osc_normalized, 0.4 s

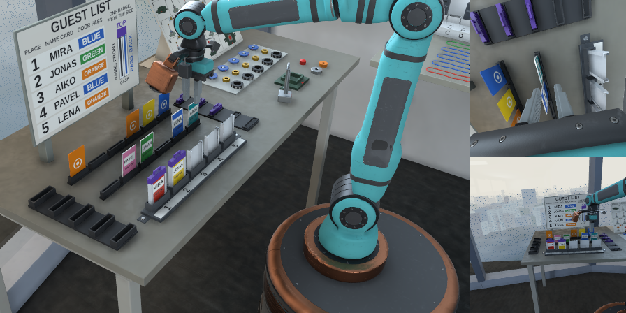R 553 104 904, 0 1 -100, -100 9 0, 24. Camera -102 1331 1666, 32 -76 -57, -91 -42 6

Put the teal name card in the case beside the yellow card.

[0.029, -0.075, -0.032, 0.000, 0.000, 0.000, 0.56]
